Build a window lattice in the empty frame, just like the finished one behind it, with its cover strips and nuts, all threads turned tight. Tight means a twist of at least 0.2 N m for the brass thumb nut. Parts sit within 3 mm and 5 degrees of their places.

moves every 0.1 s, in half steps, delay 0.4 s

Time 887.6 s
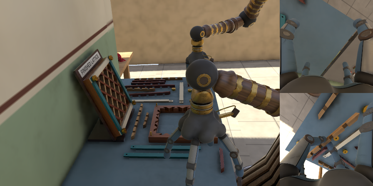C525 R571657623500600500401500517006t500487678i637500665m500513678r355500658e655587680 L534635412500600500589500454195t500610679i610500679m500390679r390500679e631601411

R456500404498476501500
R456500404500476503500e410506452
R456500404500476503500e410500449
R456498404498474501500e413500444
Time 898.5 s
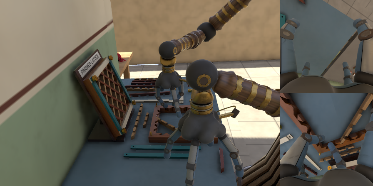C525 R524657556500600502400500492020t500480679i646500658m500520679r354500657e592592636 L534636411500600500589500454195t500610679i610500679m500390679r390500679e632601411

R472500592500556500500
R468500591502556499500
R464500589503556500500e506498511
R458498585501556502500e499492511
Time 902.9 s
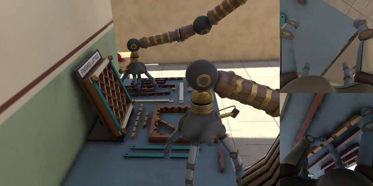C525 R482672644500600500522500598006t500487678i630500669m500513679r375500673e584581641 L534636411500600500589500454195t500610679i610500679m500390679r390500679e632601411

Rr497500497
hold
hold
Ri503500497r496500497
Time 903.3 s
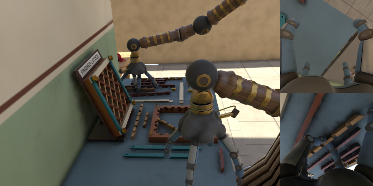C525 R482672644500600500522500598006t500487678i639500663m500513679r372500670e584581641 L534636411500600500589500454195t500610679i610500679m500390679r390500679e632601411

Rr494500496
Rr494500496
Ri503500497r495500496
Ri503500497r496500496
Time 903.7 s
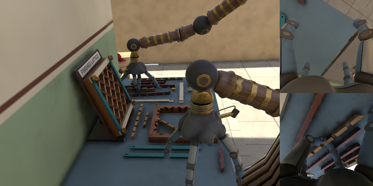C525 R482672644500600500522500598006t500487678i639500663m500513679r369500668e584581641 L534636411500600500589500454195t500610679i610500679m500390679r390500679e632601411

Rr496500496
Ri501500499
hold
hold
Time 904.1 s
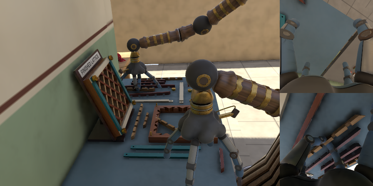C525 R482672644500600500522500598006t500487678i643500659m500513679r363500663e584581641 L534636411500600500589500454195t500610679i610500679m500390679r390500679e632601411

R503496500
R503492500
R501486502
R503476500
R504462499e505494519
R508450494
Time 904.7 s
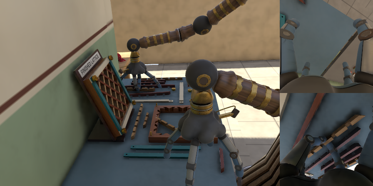C525 R482672644500600500522500598006t500487678i644500658m500513679r361500661e584581641 L534636411500600500589500454195t500610679i610500679m500390679r390500679e632601411

R523442471500490500500
R540444447500478500500
R551464430499462498500
R556484423499450498500
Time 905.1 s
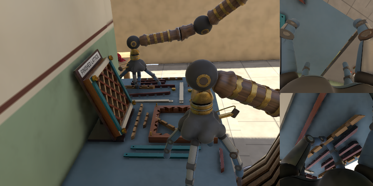C525 R482665644500600500522500598006t500487678i644500658m500513679r361500661e586581645 L534636411500600500589500454195t500610679i610500679m500390679r390500679e632601411

R558496422499442498500e532526502
R555500425499438498500e527520504
R555500425499438498500e524518501
R556500423499438498500e520516499
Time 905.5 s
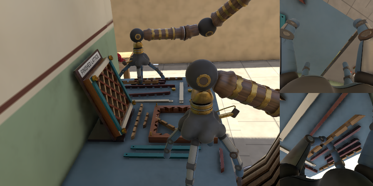C525 R491655631499600500500500600006t500487678i644500658m500513679r361500661e595589646 L534635411500600500589500454195t500610679i610500679m500390679r390500679e632601411

R556500426500438497500e517512499
R555502425500440497500e512510498
R555502425499440498500e510506500
R555500425499438498500e507504499
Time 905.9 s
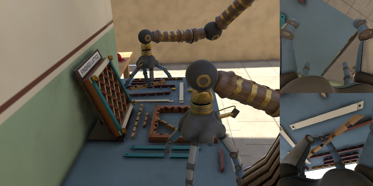C525 R502655614499600500455499589006t500487678i644500658m500513679r361500661e602593647 L534635411500600500589500454195t500610679i610500679m500390679r390500679e632601411

R556500426499438498500e503502500
R556500426499440498500e497500500
R554498427499440498500
R553498426499440498500
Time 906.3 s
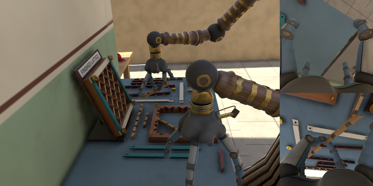C525 R514655597499600501419499559006t500487678i644500658m500513679r361500661e606595647 L534635411500600500589500454195t500610679i610500679m500390679r390500679e632601411

R553500426499440498500
R556500426499440498500e478488495
R556500426499440498500e472484494
R553500426499440498500
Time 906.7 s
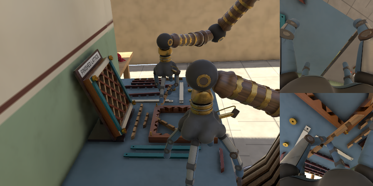C525 R526655581499600500401499516006t500487678i644500658m500513679r361500661e605595647 L534636411500600500589500454195t500610679i610500679m500390679r390500679e632601411

R556502423499446498500
R558504422499454498500
R549518434499468498500
R538530451500484500500
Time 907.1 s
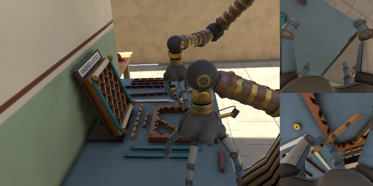C525 R538655564499600500405500469006t500487678i644500658m500513679r361500661e600593646 L534636411500600500589500454195t500610679i610500679m500390679r390500679e632601411

R523532471500494500500
R511526488
R504514499
hold
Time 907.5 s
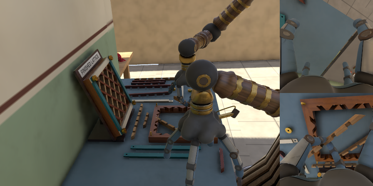C525 R549659548500600501419500442006t500487678i644500658m500513679r361500661e597594639 L534636411500600500589500454195t500610679i610500679m500390679r390500679e632601411

hold
hold
R501500502498498501500
hold
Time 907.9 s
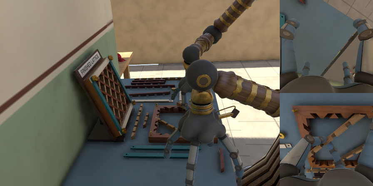C525 R551663545500600501420501440006t500487678i644500658m500513679r361500661e597595637 L534636411500600500589500454195t500610679i610500679m500390679r390500679e632601411

R501498502500496500500e493492503
hold
hold
hold
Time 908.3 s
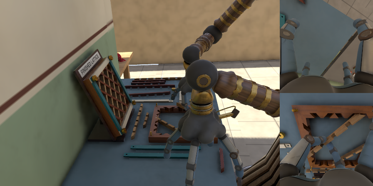C525 R551663545500600500420500440006t500487678i644500658m500513679r361500661e598595638 L534636411500600500589500454195t500610679i610500679m500390679r390500679e632601411

hold
R503500503
R503504503
R501508502
R501508502
R501510502
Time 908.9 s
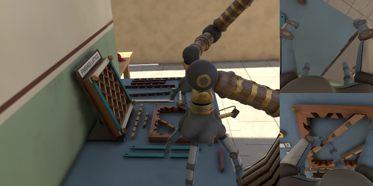C525 R551663545500600500421500439006t500487678i644500658m500513679r361500661e597594638 L534636411500600500589500454195t500610679i610500679m500390679r390500679e632601411

R503510503
R504510502
R501496502
hold
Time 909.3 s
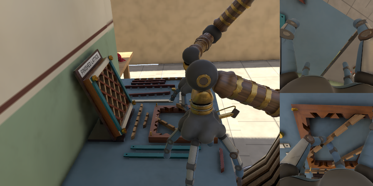C525 R550665545500600500421500439006t500487678i644500658m500513679r361500661e597595638 L534636411500600500589500454195t500610679i610500679m500390679r390500679e632601411

hold
hold
hold
hold
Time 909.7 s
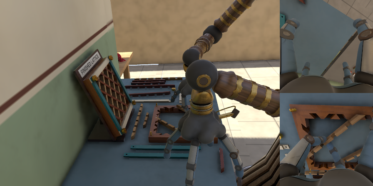C525 R550665545500600500421500439006t500487678i644500658m500513678r361500661e597595638 L534636411500600500589500454195t500610679i610500679m500390679r390500679e632601411

R503500500
R503502500
R501504502
R503506503
R503506503
R503504500
R503504500
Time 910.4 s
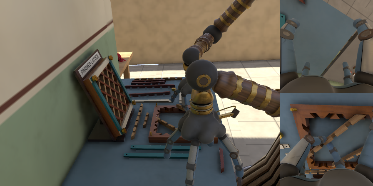C525 R551666545500600500421500439006t500487678i644500658m500513678r361500661e597595638 L534636411500600500589500454195t500610679i610500679m500390679r390500679e632601411

R501504502
R501504502
R501504502
R503506500
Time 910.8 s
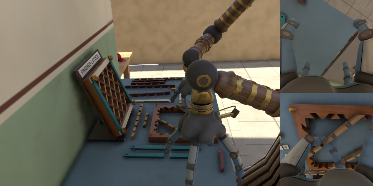C525 R551667545500600500421500439006t500487678i644500658m500513678r361500661e598595638 L534636411500600500589500454195t500610679i610500679m500390679r390500679e632601411

R503506500
R501504502
R503504503
R503504503
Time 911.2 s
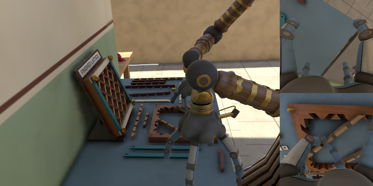C525 R551668545500600500421500439006t500487678i644500658m500513678r361500661e598596637 L534636411500600500589500454195t500610679i610500679m500390679r390500679e632601411

R501506502
R501506502
R501504502
R501506502
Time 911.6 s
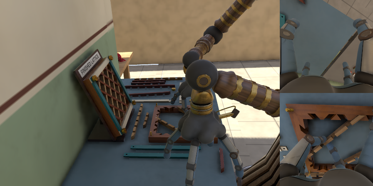C525 R551670545500600500421500439006t500487678i644500658m500513678r361500661e598596637 L534636411500600500589500454195t500610679i610500679m500390679r390500679e632601411

hold
R501502502
R503500500
hold
R501500502
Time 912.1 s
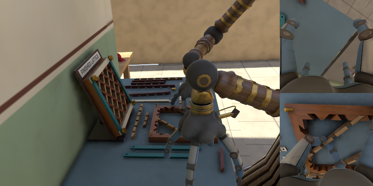C525 R551670545500600500421500439006t500487678i644500658m500513678r361500661e599596637 L534636411500600500589500454195t500610679i610500679m500390679r390500679e632601411

R498498501
R500500500
R501502502
R501504502
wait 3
R501500504
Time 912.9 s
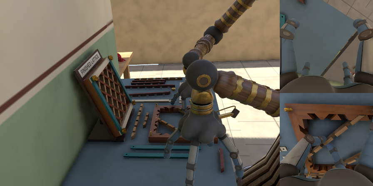C525 R550670545500600500421500439006t500487678i644500658m500513678r361500661e599596637 L534636411500600500589500454195t500610679i610500679m500390679r390500679e632601411

hold
R504500502
R507498502
hold
R504502502
R504504502
R504506502
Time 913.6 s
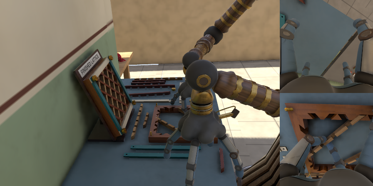C525 R551670545500600500421500439006t500487678i644500658m500513678r361500661e599596637 L534636411500600500589500454195t500610679i610500679m500390679r390500679e632601411

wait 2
R506502501
R506502498
hold
R504500499
R503500497
R505500496
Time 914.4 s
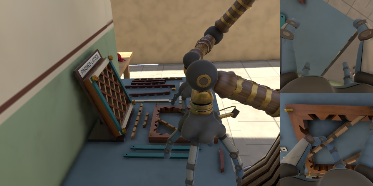C525 R551670545500600500421500439006t500488678i644500658m500513679r361500661e599596637 L534636411500600500589500454195t500610679i610500679m500390679r390500679e632601411

R500496497
R499498498
R506502501
R506504501
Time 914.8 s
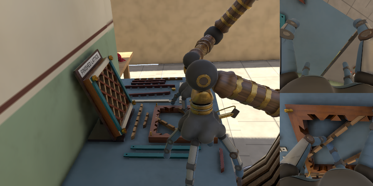C525 R551670545500600500421500439006t500487678i644500658m500513679r361500661e599596637 L534636411500600500589500454195t500610679i610500679m500390679r390500679e632601411

R504506499
R504508499
R504508502
hold
